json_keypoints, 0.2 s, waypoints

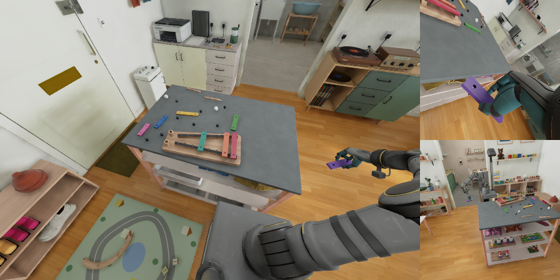R 442 -289 126, 0 0 -100, 87 49 0, 13, tips 13 22 104, 12 57 105, 5 38 53. Base. Head 15 52. Camera 12 181 660, 59 16 -79, 26 -97 0
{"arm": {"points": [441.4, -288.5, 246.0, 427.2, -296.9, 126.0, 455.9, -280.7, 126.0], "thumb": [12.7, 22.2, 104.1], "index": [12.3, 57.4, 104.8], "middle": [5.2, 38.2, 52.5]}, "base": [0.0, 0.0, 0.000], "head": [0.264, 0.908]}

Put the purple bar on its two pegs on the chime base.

{"arm": {"points": [440.9, -289.3, 246.1, 432.3, -294.2, 126.0, 449.8, -284.4, 126.1], "thumb": [13.5, 36.2, 100.1], "index": [14.4, 43.5, 101.0], "middle": [5.3, 38.3, 52.4]}, "base": [-1.6, 19.2, 0.000], "head": [0.261, 0.908]}
